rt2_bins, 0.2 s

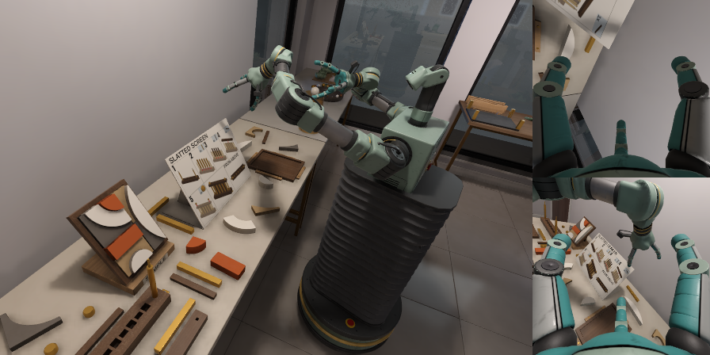R 412 64 481, 53 85 -7, 85 -53 -6, 142, tips 0 -82 147, 71 41 147, -71 41 147. L 683 233 400, 70 9 -71, 14 95 27, 142, tips 0 82 147, 71 -41 147, -71 -41 147. Base. Camera -108 1156 827, 45 -68 -57, -79 -61 11

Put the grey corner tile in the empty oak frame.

0 128 128 128 128 128 128 0 128 128 128 128 128 128 128 128 128 126 131 129 128 130 130 0 128 128 128 128 128 128 128 128 128 128 128 128
